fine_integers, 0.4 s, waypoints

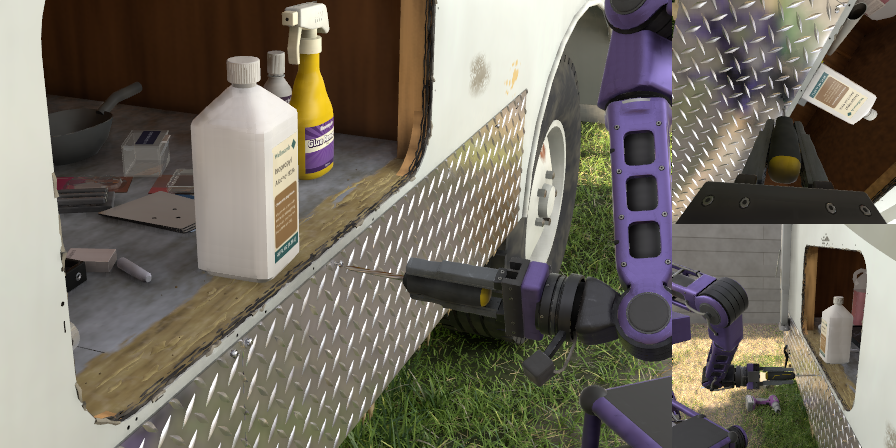R 356 347 -21, 71 71 0, -27 27 92, 28. Camera -585 794 461, 87 -32 -37, -35 -94 0
35551,34667,-2091,3514,17627,14906,2773

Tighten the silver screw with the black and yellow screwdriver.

35557,34659,-2119,-3691,15936,8675,0
